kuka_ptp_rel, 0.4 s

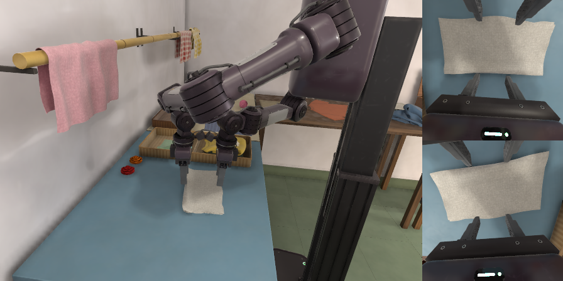R joints 5 -1 -62 92 19 -92 26, 320 106 53, 8 3 -100, 29 -96 0, 58. L joints 57 35 -84 88 -76 -24 -25, 437 140 54, -4 -1 -100, -29 96 0, 57. Torso joints 826. Base. Camera 141 895 547, 24 -88 -40, -96 -29 6

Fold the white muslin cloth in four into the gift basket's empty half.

R: PTP_REL {A1 -0.14, A2 -0.48, A3 1.09, A4 -0.64, A5 -0.41, A6 0.19, A7 -0.67}
L: PTP_REL {A1 0.18, A2 -0.79, A3 -0.05, A4 -1.57, A5 0.01, A6 0.43, A7 -0.69}
SET_base({forward -2.4, left 0.2, turn_left 0.08})
